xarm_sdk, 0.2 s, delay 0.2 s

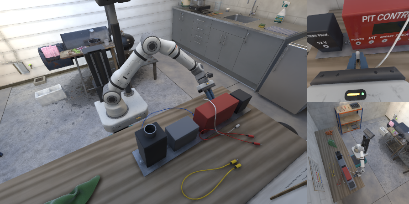R 414 551 957, 79 0 -61, -1 -100 0, 12. Base. Camera 817 -99 1596, -64 34 -69, 50 86 -4
arm.set_servo_cartesian([413.7, 551.4, 957.1, -179.6, -52.2, -0.7])
arm.set_gripper_position(90)
base.move(0.0, 0.0, 0.0)

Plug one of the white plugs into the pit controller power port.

arm.set_servo_cartesian([427.6, 546.5, 962.1, -180.0, -52.3, 0.4])
arm.set_gripper_position(0)
